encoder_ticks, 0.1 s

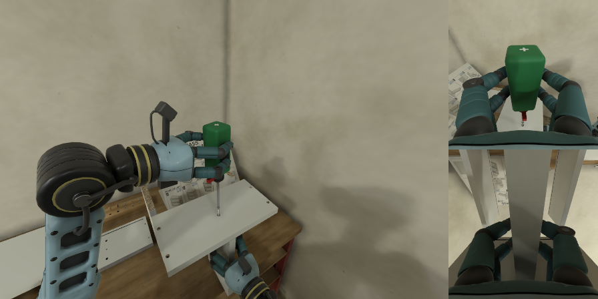R joints -14 38 -39 135 -60 -34 -14, 441 -85 186, 95 32 0, -32 95 0, 10, tips 19 -12 130, 19 14 130, -19 14 131, -19 -12 130. L joints 49 -1 -26 125 -135 81 -84, 444 -85 474, 47 -86 -18, -88 -48 0, 34, tips 19 25 130, 19 -26 130, -19 -25 130, -19 25 131. Torso joints 750. Base. Head -14 28. Camera 142 -23 638, 86 -21 -47, -24 -97 0
1891,2484,1605,3580,1365,1656,1893,10,19,-12,130,19,14,130,-19,14,131,-19,-12,130,2601,2041,1756,3467,513,2967,1097,34,19,25,130,19,-26,130,-19,-25,130,-19,25,131,750,0,0,2048,1889,2364

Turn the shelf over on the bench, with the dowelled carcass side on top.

1891,2484,1604,3582,1366,1655,1891,0,18,24,106,19,-35,77,-19,-36,78,-19,36,73,2584,2048,1749,3477,509,2959,1094,19,19,-14,111,19,29,78,-19,30,80,-19,-30,87,750,0,0,2048,1888,2364
